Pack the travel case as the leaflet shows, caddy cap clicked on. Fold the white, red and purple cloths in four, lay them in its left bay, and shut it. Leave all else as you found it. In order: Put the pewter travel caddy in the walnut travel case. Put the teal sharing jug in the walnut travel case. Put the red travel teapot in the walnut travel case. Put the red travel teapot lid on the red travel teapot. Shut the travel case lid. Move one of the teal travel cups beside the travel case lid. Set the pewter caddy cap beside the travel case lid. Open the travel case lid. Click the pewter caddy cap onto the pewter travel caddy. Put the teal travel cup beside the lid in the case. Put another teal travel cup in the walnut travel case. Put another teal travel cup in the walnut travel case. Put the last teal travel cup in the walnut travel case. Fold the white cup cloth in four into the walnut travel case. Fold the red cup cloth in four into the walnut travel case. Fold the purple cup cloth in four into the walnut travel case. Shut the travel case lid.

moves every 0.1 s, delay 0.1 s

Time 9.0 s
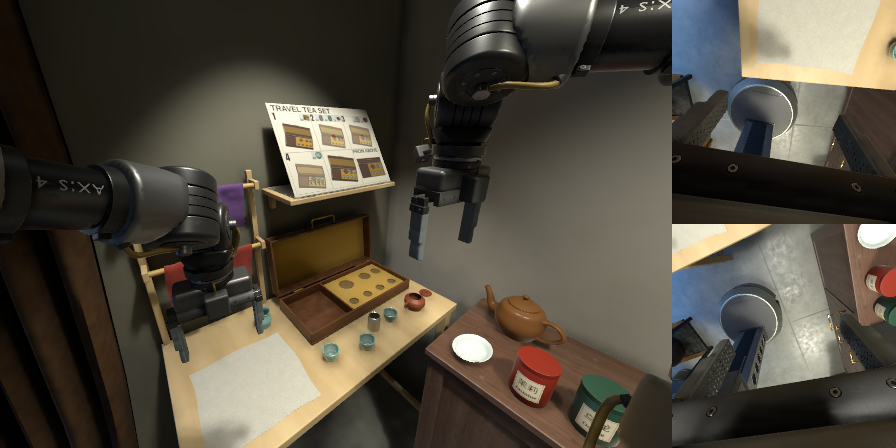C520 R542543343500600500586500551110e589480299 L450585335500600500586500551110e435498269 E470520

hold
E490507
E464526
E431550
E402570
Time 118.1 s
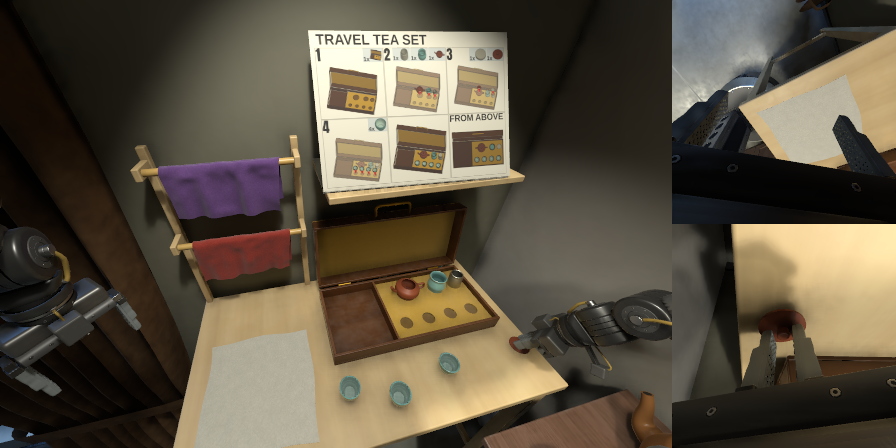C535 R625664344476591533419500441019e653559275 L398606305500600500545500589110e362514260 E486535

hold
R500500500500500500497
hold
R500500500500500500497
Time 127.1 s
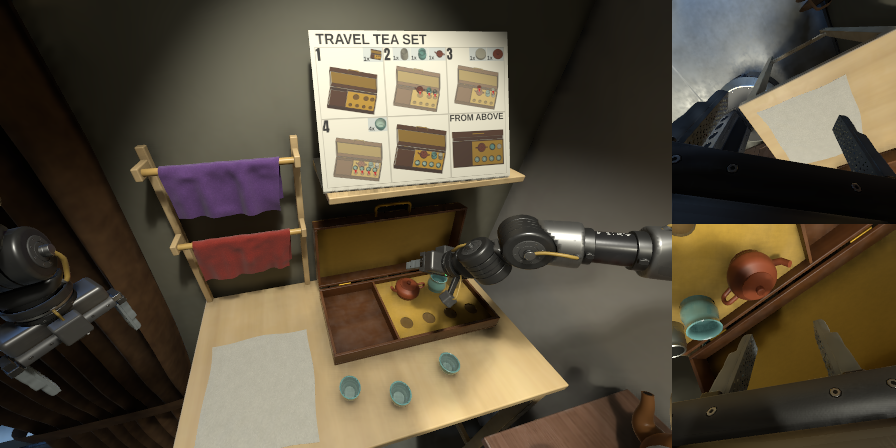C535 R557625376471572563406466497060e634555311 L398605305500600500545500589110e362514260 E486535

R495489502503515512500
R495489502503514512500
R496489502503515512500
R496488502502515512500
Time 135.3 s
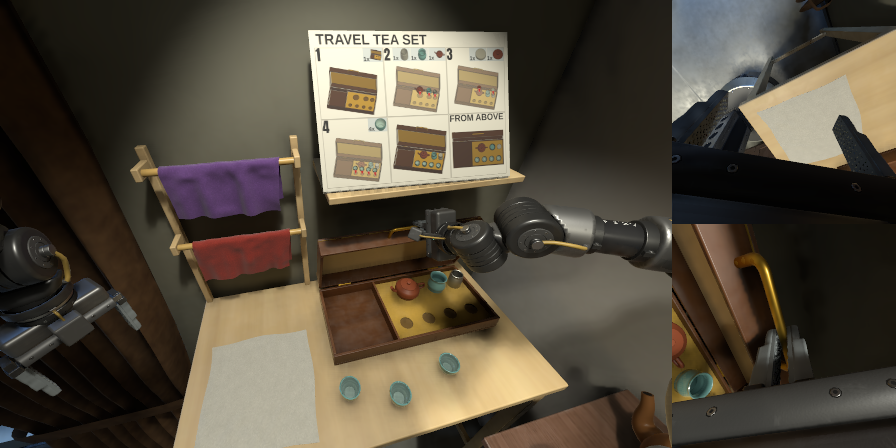C535 R553596385479544587490410543009e632554313 L398606305500600500545500589110e362514260 E486535

R503506482493499497500
R502504489495500498500
hold
hold
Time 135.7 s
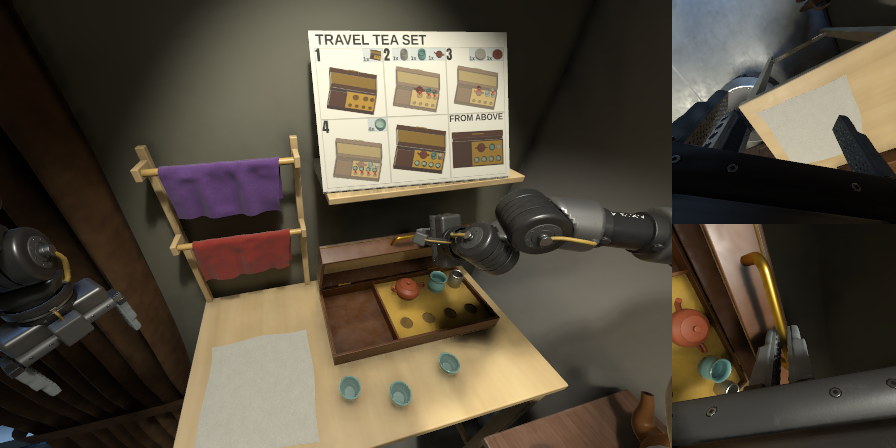C535 R554598380480551584489414550009e631551314 L398606305500600500545500589110e361514260 E486535

hold
R501503492496499499500
R502506485492499498500
R503509482491500497500
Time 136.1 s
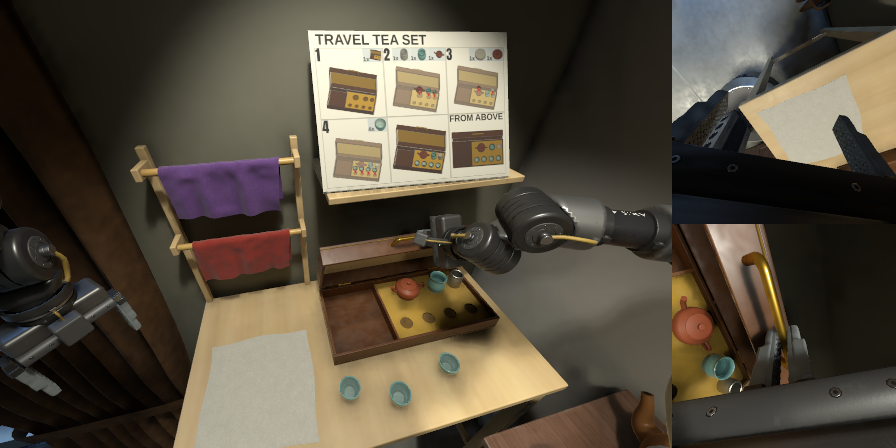C535 R554598378480554582488416553009e630550314 L398606305500600500545500589110e361514260 E486535

R503509483491500497500
R503510483491500497500
R503510484490500498500
R503511483490500498500
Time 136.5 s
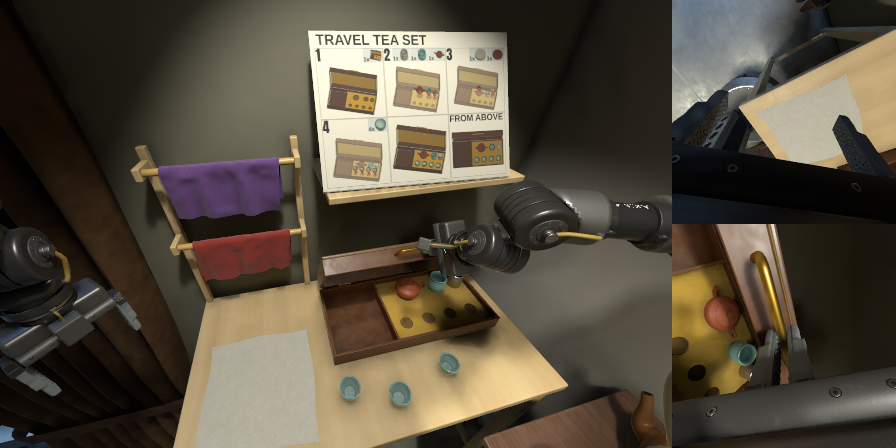C535 R556602371483564575485423563009e629546316 L398606305500600500545500589110e361514261 E486535

R503511484490499498500e498493501
R503512484491499498500e498494501
R503512484491500498500e498493501
R503513485492500498500e497490501
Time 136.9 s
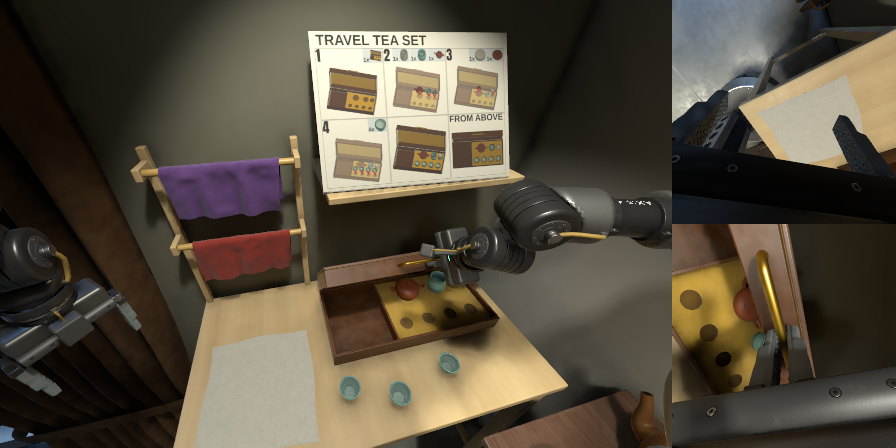C535 R558607364484574566483433572009e628544317 L398606305500600500545500589110e361514261 E486535

R502513486493500498500
R502513486494500498500
R502513486494500499500
R502514487493500499500
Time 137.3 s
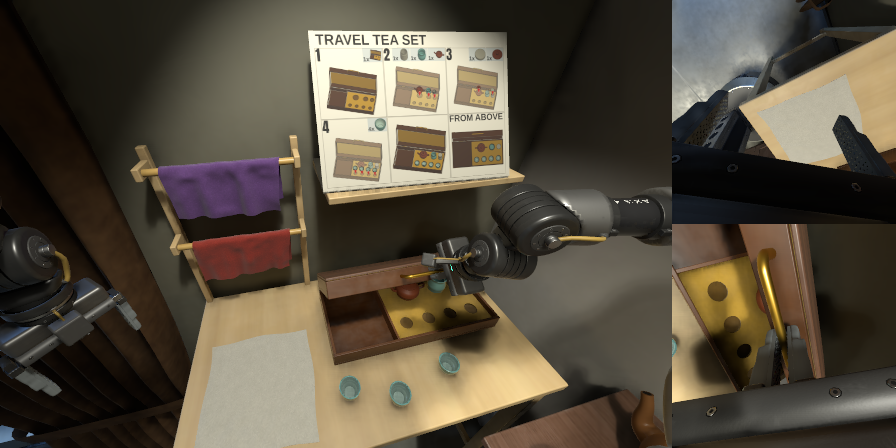C535 R559612358487580558481440578009e627541317 L398606305500600500545500589110e361514260 E486535

R502514487494500499500
R502515488494500499500e499500501
R502515488494500499500e498496501
R501515489494500499500e498498502
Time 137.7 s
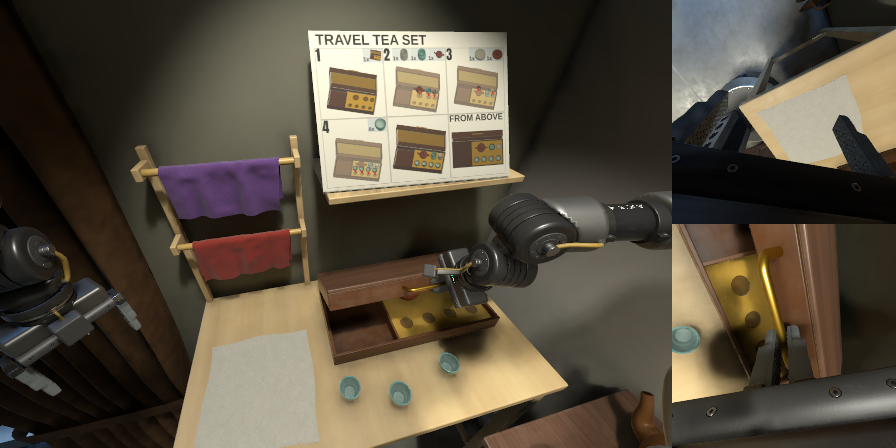C535 R560618353488585551480447583009e626543318 L398605305500600500545500589110e361514261 E486535

R501515489494500499500e497502503
R501516489494500499500e499504502
R501516489495500499500
R501516490496500499500
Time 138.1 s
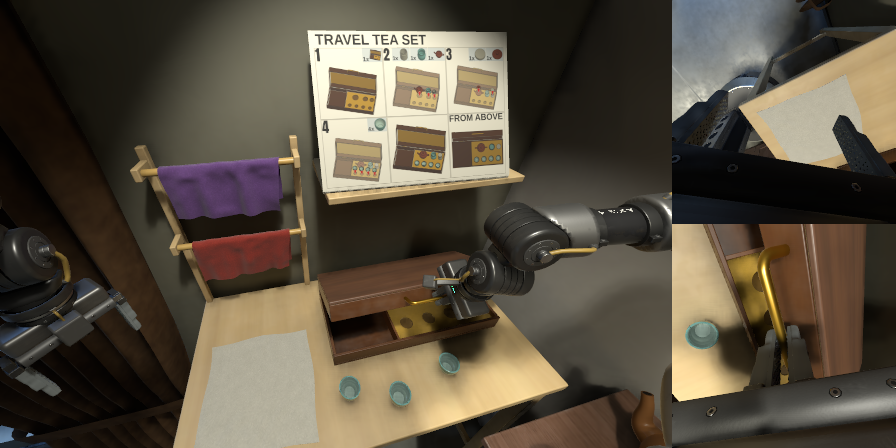C535 R561624348490589545479454586009e625542318 L398605305500600500545500589110e361514260 E486535

R501516491
R501516491
R501516492499501500500
R501516492498501500500
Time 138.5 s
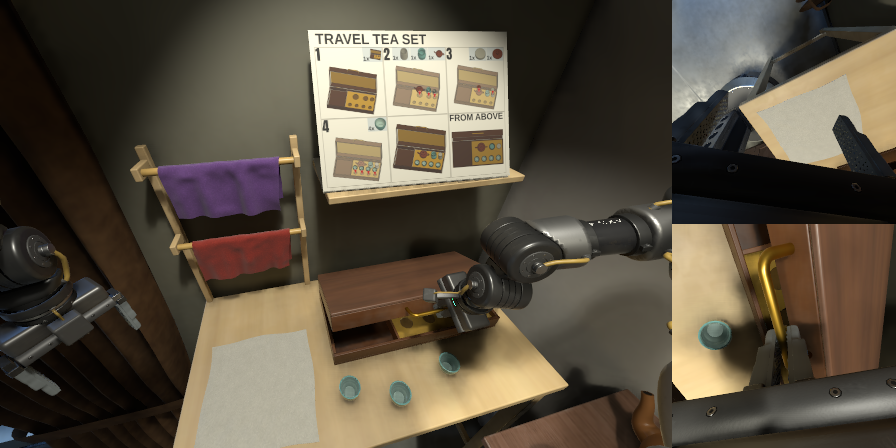C535 R562631345491590542478457587009e625546319 L398605305500600500545500589110e361514260 E486535

R500516493
R500517493
R500517494499500501500
R500517494
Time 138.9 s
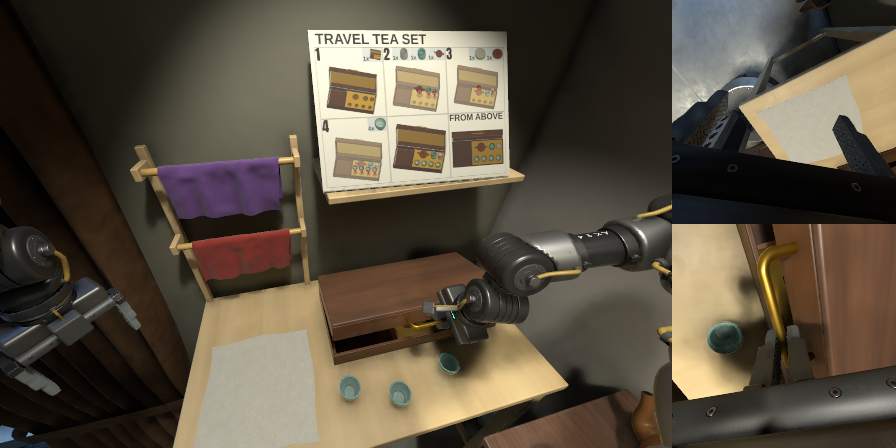C535 R563638342491591541478458588009e625551320 L398605305500600500545500589110e361514260 E486535

R500517495501500501500
R500516496502501501500
R500515496503501501500
R499513497
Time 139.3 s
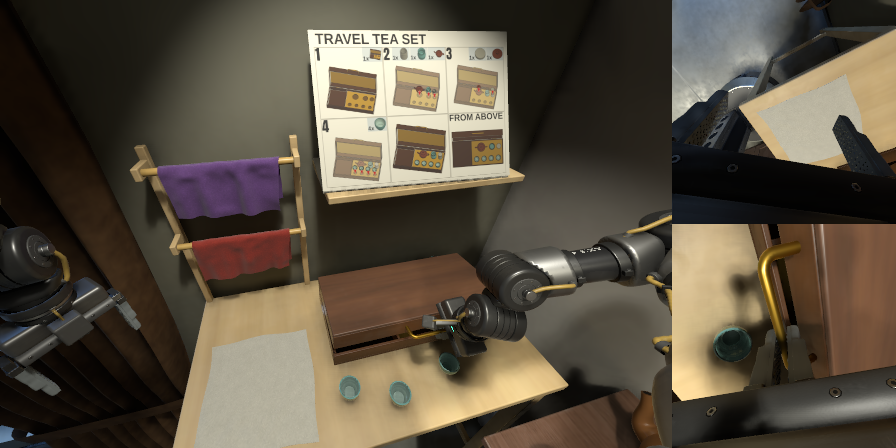C535 R563645340491590543479456587009e626557319 L398605305500600500545500589110e361514260 E486535

R499512498502500501500
R499509498502500502500
R499508499
R499508499501501501500
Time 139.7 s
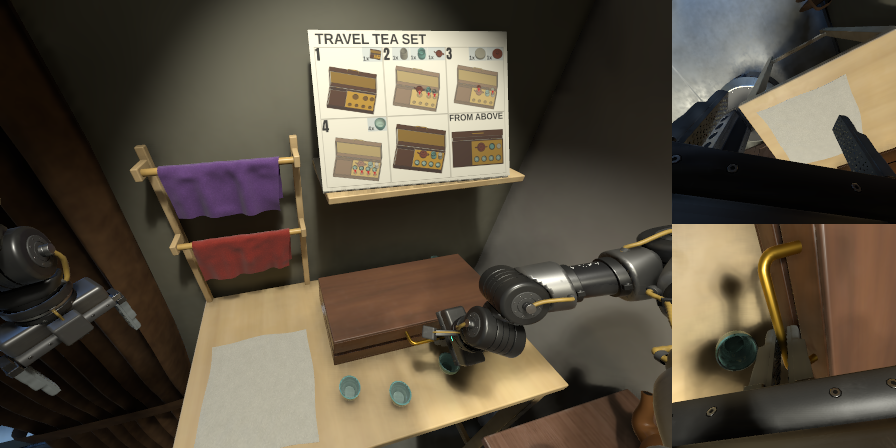C535 R564650339490588546479453586009e628562317 L398605305500600500545500589110e361514260 E486535

R499507499
hold
hold
hold
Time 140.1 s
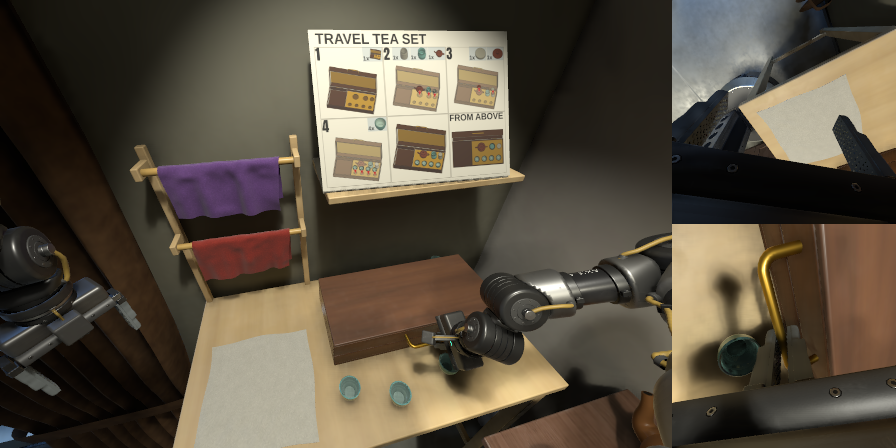C535 R564653339490588547479452585009e629564315 L398605305500600500545500589110e361514260 E486535

R499500500500500501519
hold
hold
hold
hold
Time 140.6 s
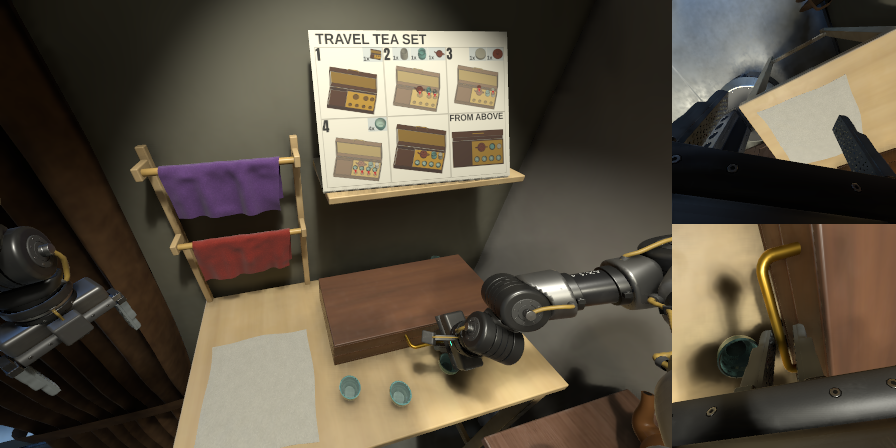C535 R564653339489588547479452585027e630565315 L398605305500600500545500589110e361514260 E486535

R501500499
hold
hold
hold
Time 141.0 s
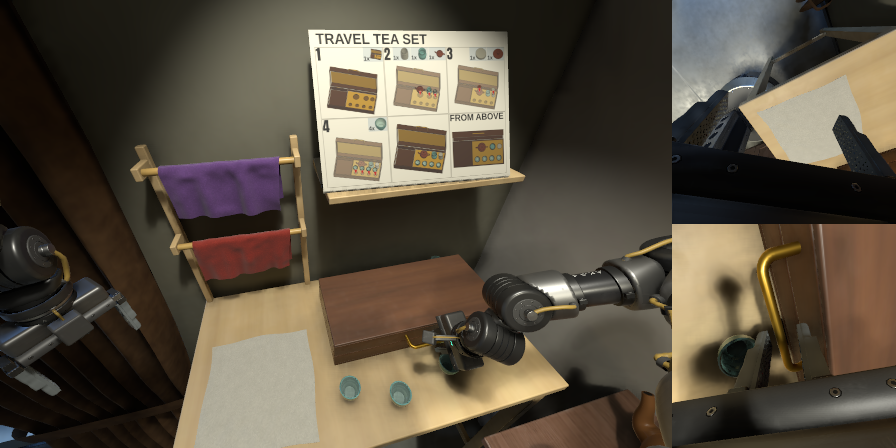C535 R564653339489588547479452585028e630565314 L398605305500600500545500589110e361514260 E486535

hold
hold
R500494497
R501487494
R502483492
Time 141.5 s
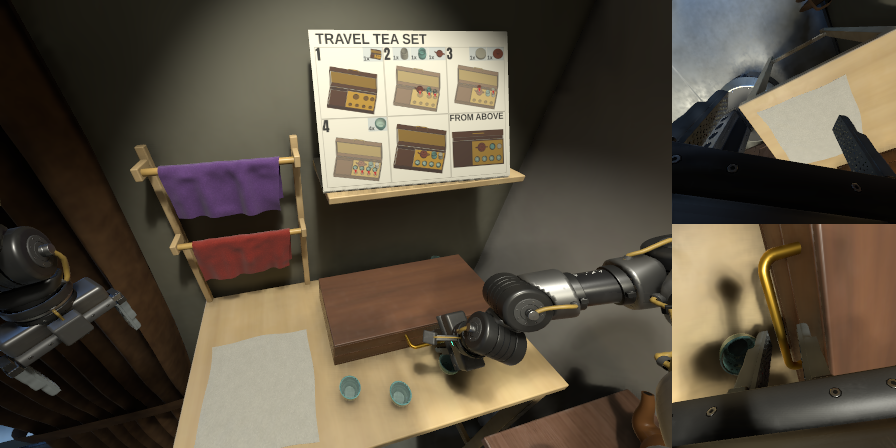C535 R564651338489588546479452585028e630564314 L398605305500600500545500589110e361514260 E486535

R503484493
R506485502502495497500
R510486512504489494500
R513487517504486492500
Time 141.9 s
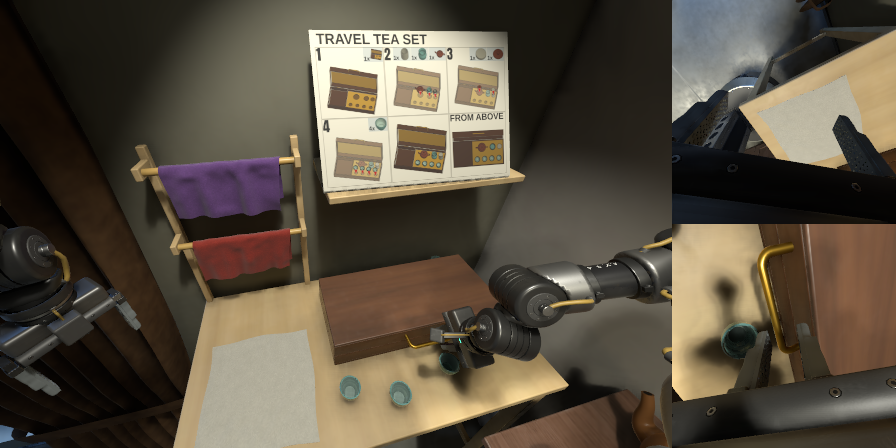C535 R566645337489587548474451583028e631560314 L398605305500600500545500589110e362514260 E486535

R513487518504485491500
R512486518505485492500
R512486518505485492500
R513486518505486492500
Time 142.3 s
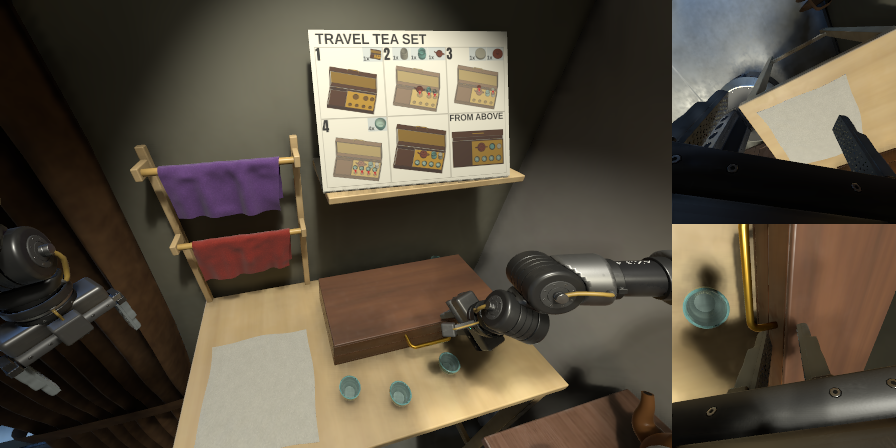C535 R571639344489585551452451572028e637558307 L398605305500600500545500589110e362514260 E486535

R513486518505486492500
R512487518505485492500
R511487517504486493500
R508492510503491495500
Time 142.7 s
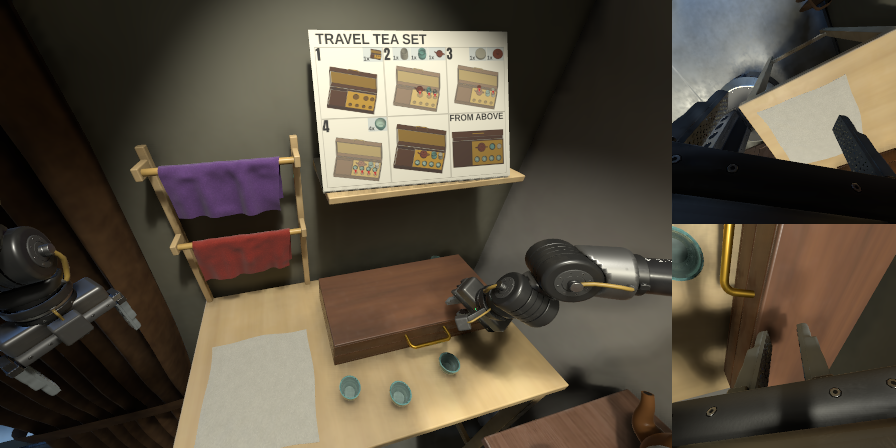C535 R576634352487583554433453557028e642557300 L398605305500600500545500589110e361514260 E486535

R503496504
hold
hold
hold
B504500500
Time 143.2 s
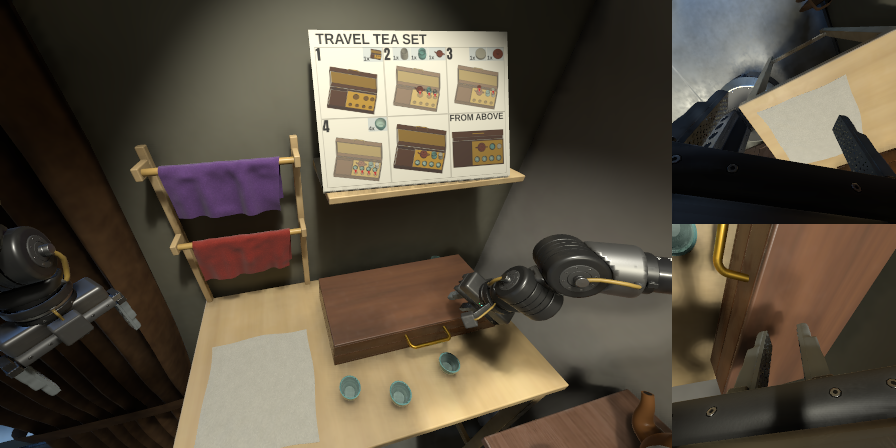C535 R577632354487583555429454553028e643556298 L398605305500600500545500589110e362514260 E486535

B516500500
B528500500
B532500500
B526500500
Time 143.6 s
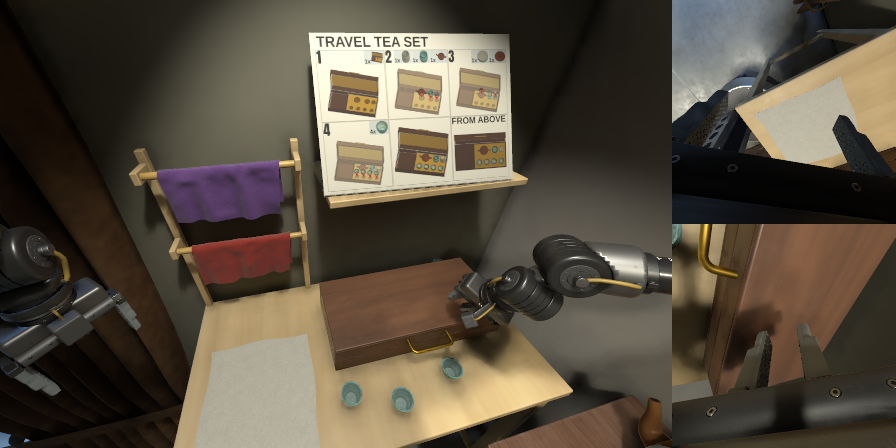C535 R577632355487582555429454552028e643556299 L398605305499600501545499589110e361514262 E486535

hold
hold
L502495490501500500500
hold
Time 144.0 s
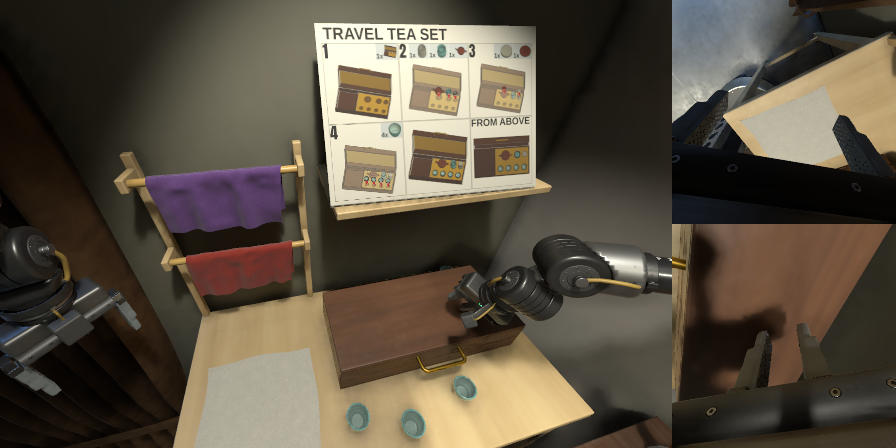C535 R577633353487583554429455553028e644556295 L398606304500600499545501589110e362514258 E486535

hold
hold
hold
hold
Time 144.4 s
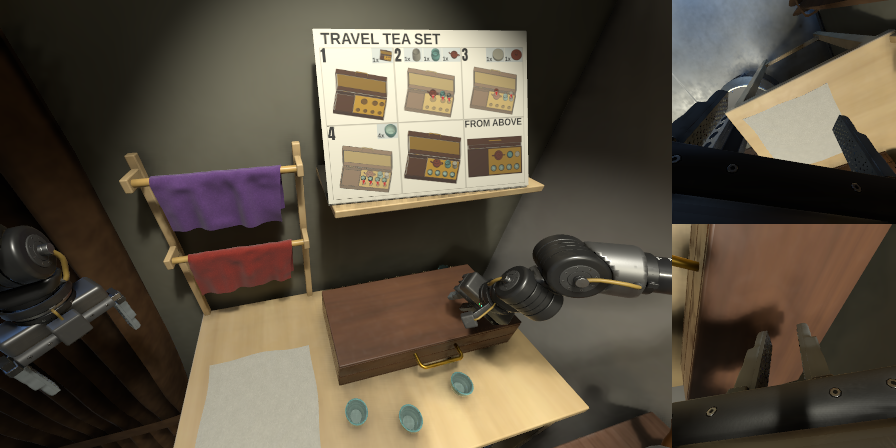C535 R577633354487583555429454553028e643556297 L398605304500600500545500589110e362514260 E486535

hold
hold
R500502510502494496488
R500503520503488491500
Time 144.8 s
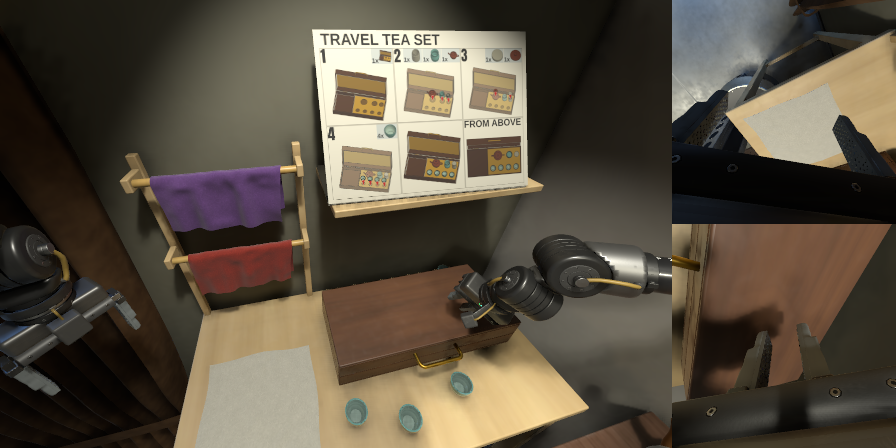C535 R577632354487583555429454553028e643556298 L398605305500600500545500589110e361514261 E486535

R501503523504485489500
R501502522505485489500
R502502521505484489500
R501502522505484489500
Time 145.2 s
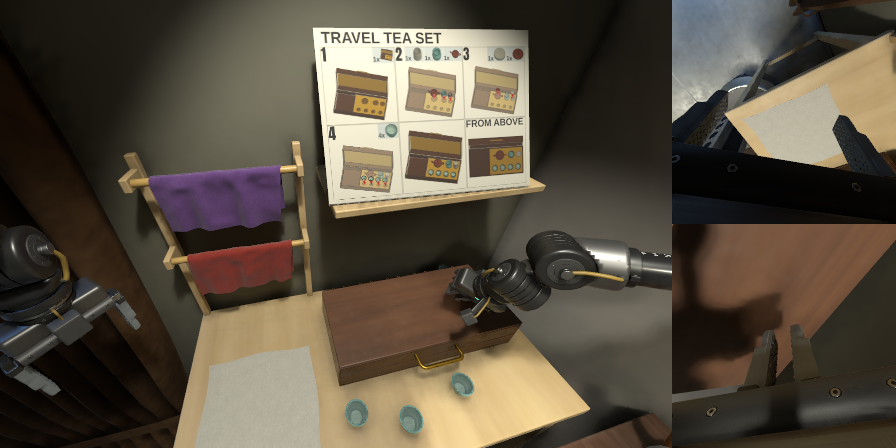C535 R577633362488581557414462536016e642557300 L398605305500600500545500589110e362514260 E486535

R501502523504485489500
R501503523504485489500
R501502522505485490500
R501502522505484490500
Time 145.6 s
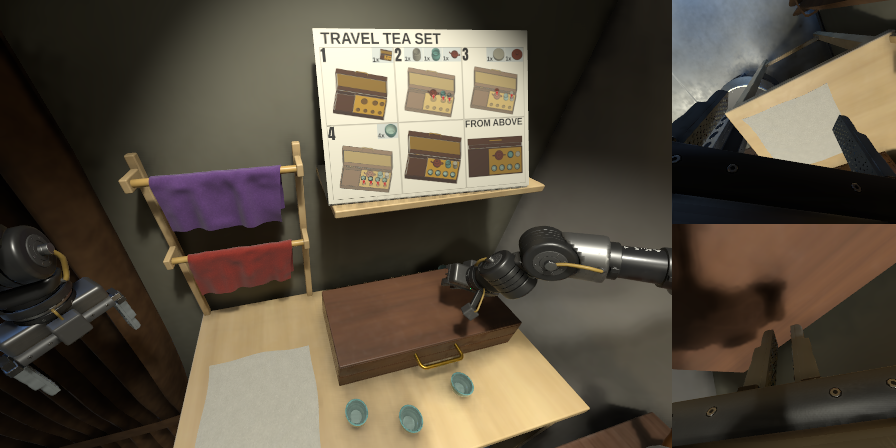C535 R578634371488580559404475514016e640558303 L398605305500600500545500589110e361514260 E486535

R501502521505485489500
R501502522505485489500
R500503522505484489500
R500502522504486490500e494499509
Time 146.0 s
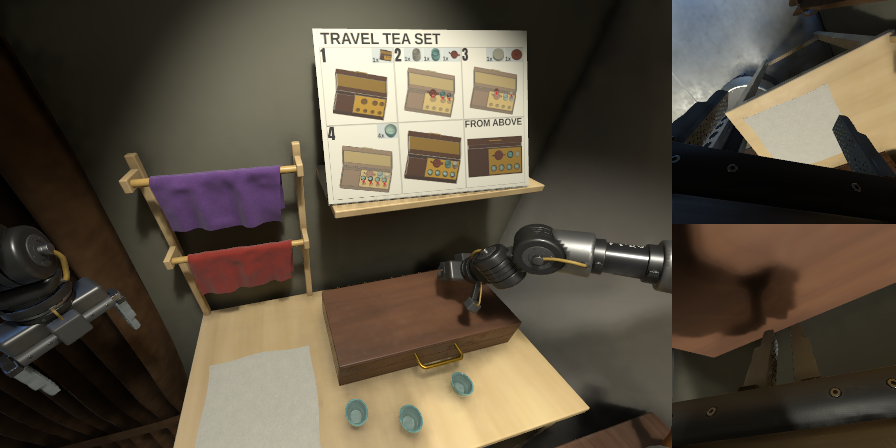C535 R578636381486578561401490491016e637559306 L398605305500600500545500589110e361514260 E486535

R498504523503491494500e491497513
R496504523e488501514
R495506523500499499500e486503516
R495506523
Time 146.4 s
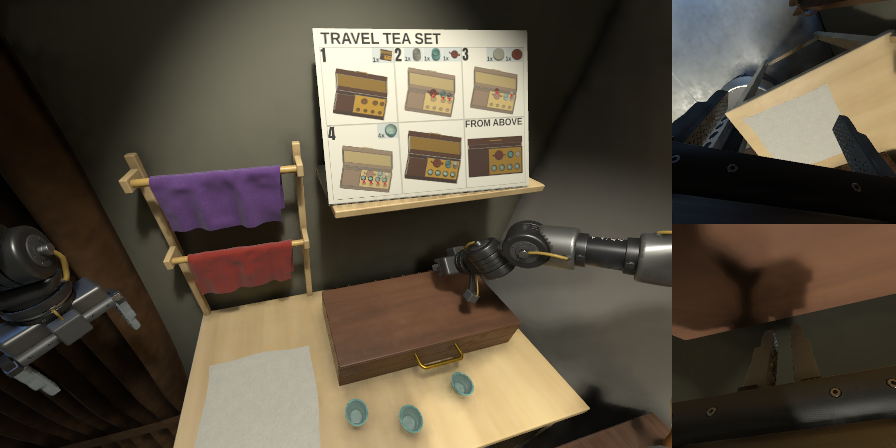C535 R577637390485577563403500477016e634559311 L398605305500600500545500589110e361514260 E486535

R494506524500500500500
R495505522
R497503513
hold
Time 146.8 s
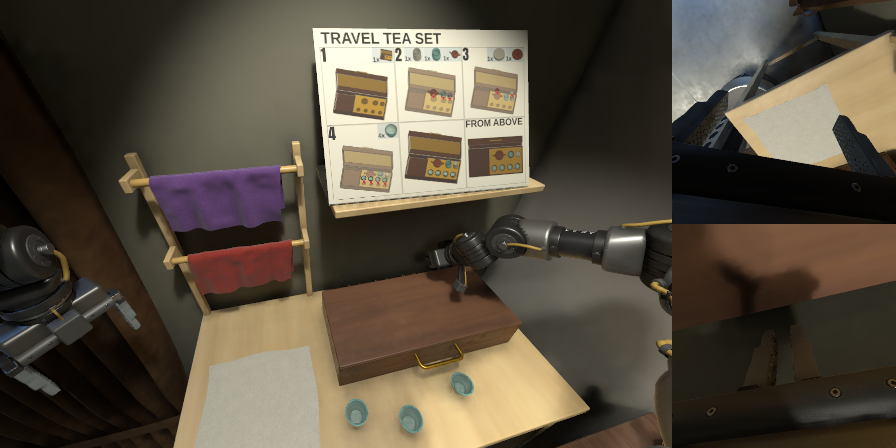C535 R575640399485577562403500477016e628560317 L398605305500600500545500589110e361514260 E486535

hold
hold
R501499499499506505500
R503499499498512510500
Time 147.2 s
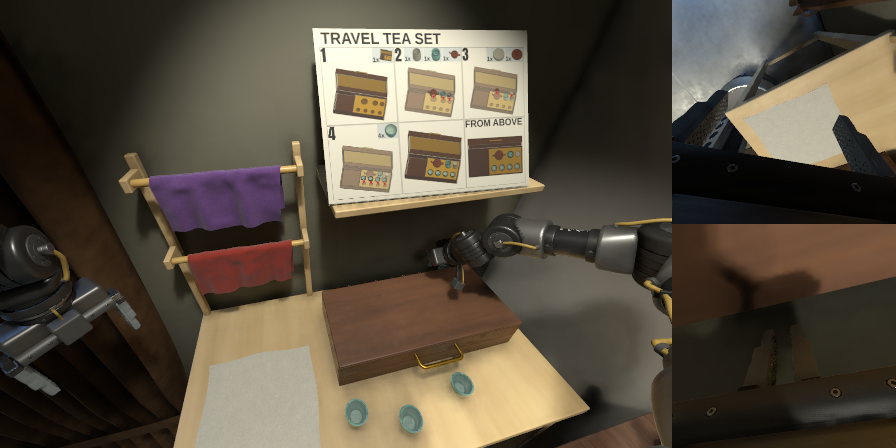C535 R575640401485577562403500477016e627561318 L398605305500600500545500589110e361514260 E486535

R504498498498515513500
R505498497498515513500
R505498497498515513500
R505498497497515513500
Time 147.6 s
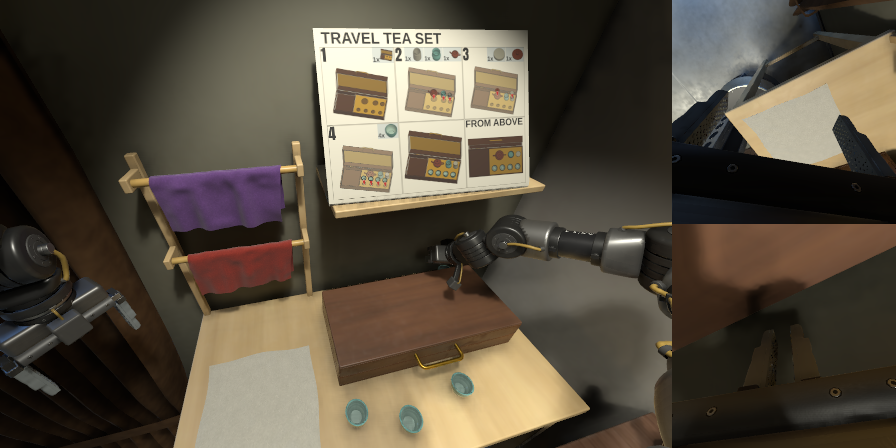C535 R576639400485576563401484496016e629562316 L398605305500600500545500589110e361514260 E486535

R504498497497515513500
R504498498497515513500
R505498498498515513500
R505497498498515513500
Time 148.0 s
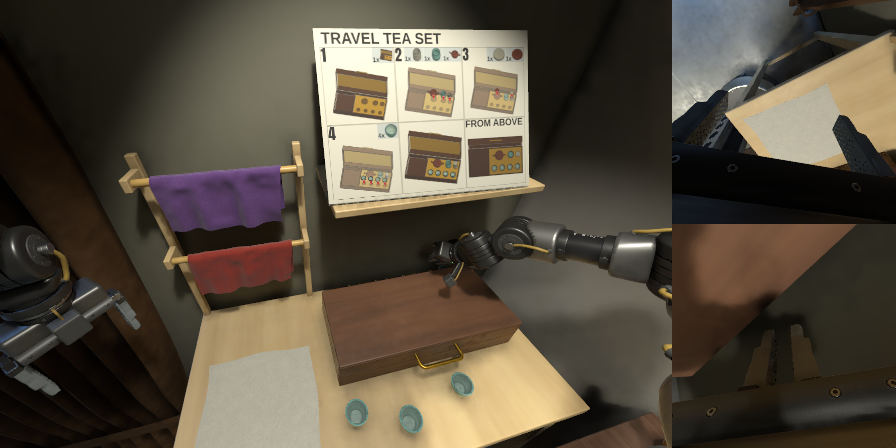C535 R578639399484576563408466518016e631562314 L398605305500600500545500589110e362514260 E486535

R504498497498515513500
R504498497497515513500
R505498497497514513500
R505498498498515513500
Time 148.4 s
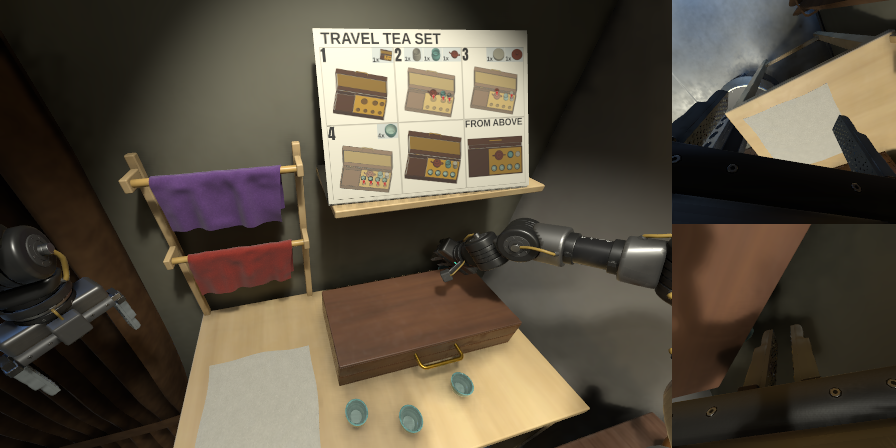C535 R580638398484575564421451537016e633563311 L398605305500600500545500589110e361514260 E486535

R504498498498515513500e504497496
R504498497498515513500e504496496
R504497498498515513500e503499496
R505498497497515513500
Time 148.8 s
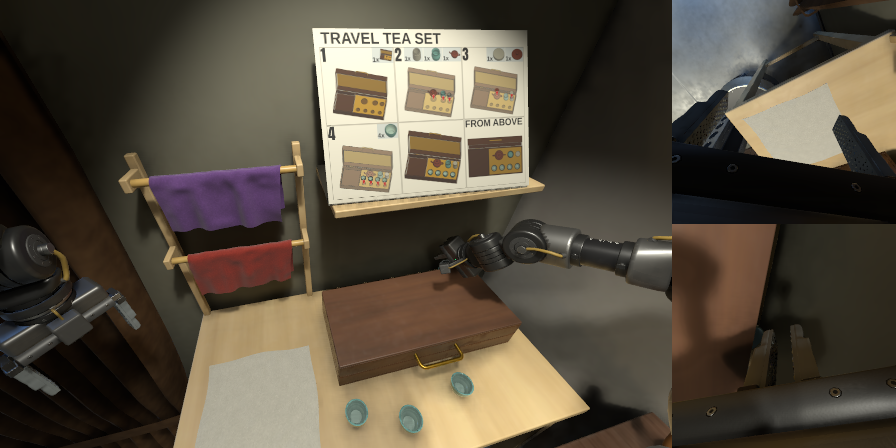C535 R582637397484574565442439554016e635562309 L398605305500600500545500589110e361514260 E486535

R505498498497514513500
R505498497497514512500
R504498498498515513500
R505498498498515513500
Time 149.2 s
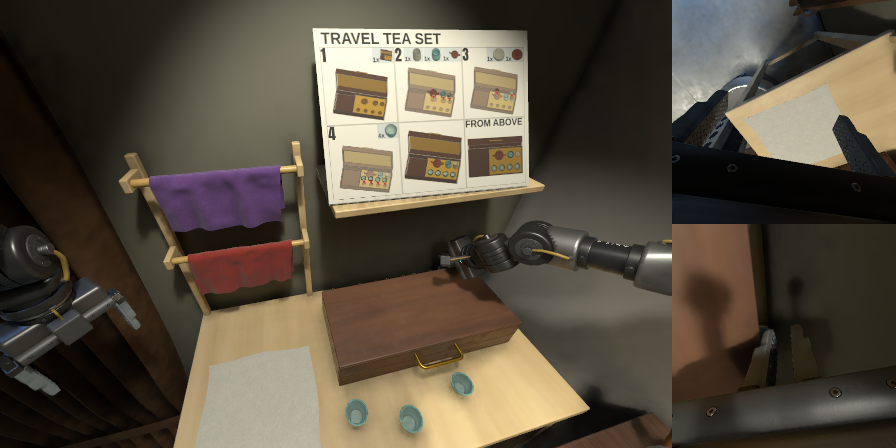C535 R584636396484574566466433566016e636563307 L398605305500600500545500589110e361514260 E486535

R505498500497515513500
R505499502497514513500
R505500503497514513500
R505499504497514513500
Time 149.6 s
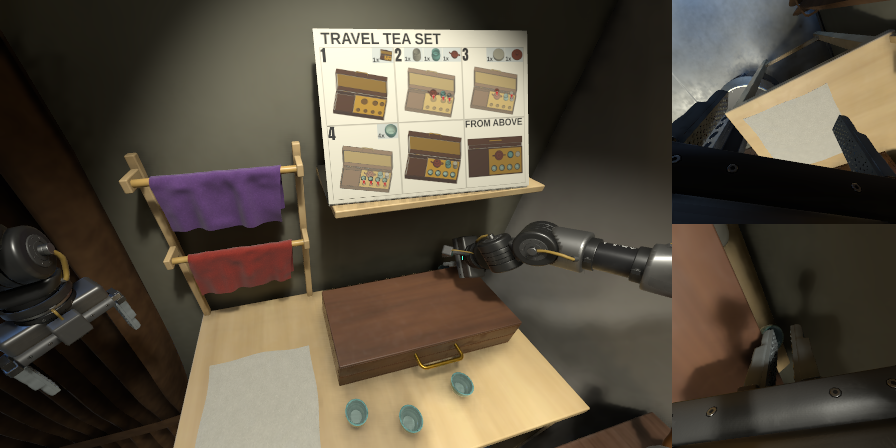C535 R586635396484573566494432573016e637564306 L398605305500600500545500589110e361514260 E486535

R505499504497514514500
R505499503497514514500
R505499503498515513500
R505499504498514512500
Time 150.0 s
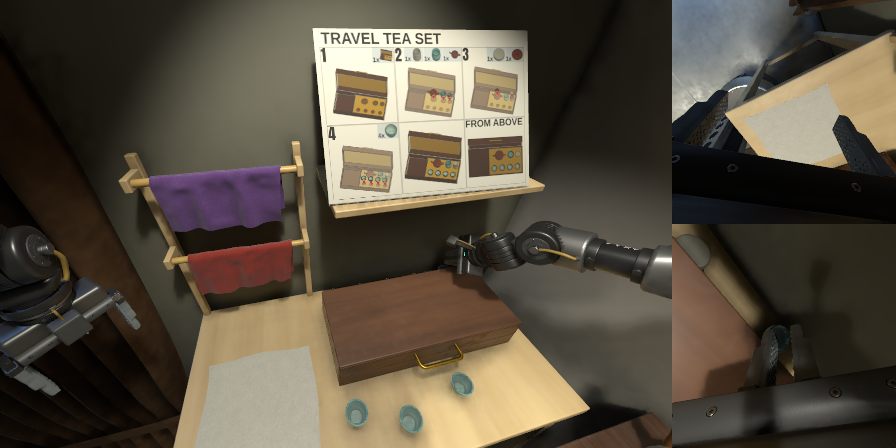C535 R588635397483573566522437574016e638564305 L398605305500600500545500589110e361514260 E486535

R504500503498509508500
hold
hold
hold
